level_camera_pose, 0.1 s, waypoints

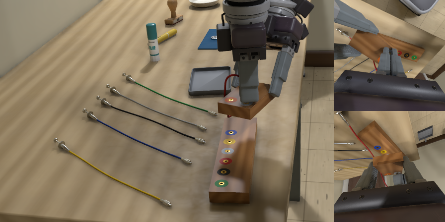R 116 387 858, -36 79 -50, 82 1 -57, 59. L 95 369 795, -1 100 1, -6 1 -100, 6. Camera 489, -5 44 90, 99 10 0
R529597465464579450582501443059 L524592449499600501494501400006

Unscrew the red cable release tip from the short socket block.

R529597465464579450582501443046 L524593449500600501535501406000
